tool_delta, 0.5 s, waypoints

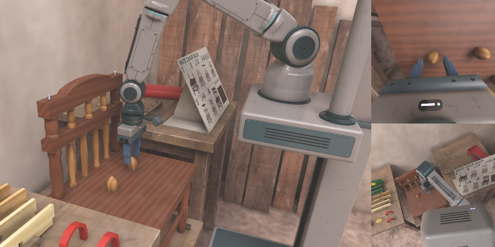R -137 489 890, 0 100 0, -31 0 -95, 52. Base. Camera 1255, 3 38 93, 100 -8 0

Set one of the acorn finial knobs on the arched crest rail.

R500500528500500499500 B500500500
